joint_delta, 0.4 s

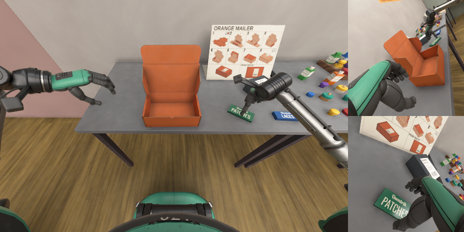R joints 30 52 -22 111 25 -88 61, 533 -345 838, 0 0 -100, 83 -56 0, 87, tips 15 -4 124, 21 98 126, 4 98 125, -13 98 122, -28 96 106. L joints 15 42 16 115 94 -80 -42, 468 254 961, 22 -36 -91, -47 78 -43, 52, tips 15 -13 124, 21 -80 125, 4 -80 125, -12 -81 122, -27 -83 110. Torso joints 213. Base. Head 0 43. Camera 151 0 1254, 61 0 -79, 0 -100 0

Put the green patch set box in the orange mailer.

R489496496492488514507499t500500500i500500500m500500500r500501500l499503499 L500500500500500500500501t500500500i500500500m500500500r500500500 B500500500
